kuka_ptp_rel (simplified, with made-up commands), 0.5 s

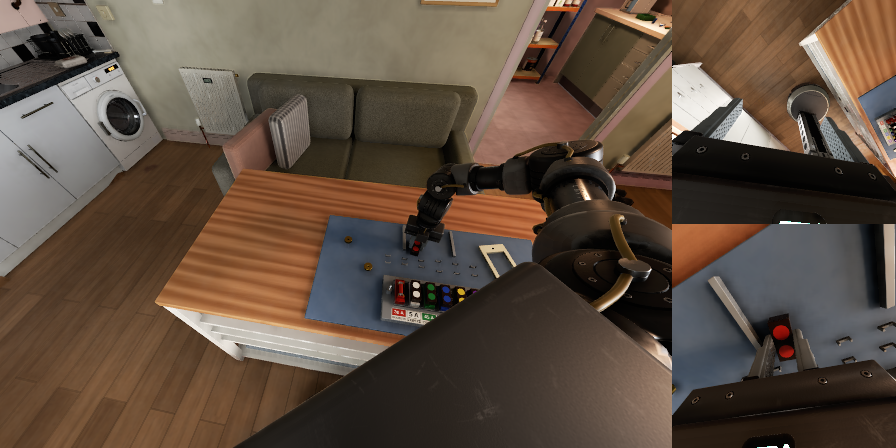R joints 65 65 -101 86 -55 -8 -20, 421 -524 29, 1 0 -100, -77 -64 -1, 25. L joints -20 147 26 92 -79 51 122, 463 432 568, 0 0 -100, 0 -100 0, 110. Torso joints 867. Base. Head -29 50. Camera 118 -37 739, 57 -31 -76, -48 -88 0

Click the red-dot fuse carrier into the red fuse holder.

R: PTP_REL {A1 4.91, A2 3.92, A3 2.31, A4 9.50, A5 -7.84, A6 -1.21, A7 4.29}
R: GRIP(0.2)
L: PTP_REL {A1 0.06, A2 -0.06, A3 -0.02, A4 0.06, A5 -0.01, A6 -0.03, A7 -0.01}
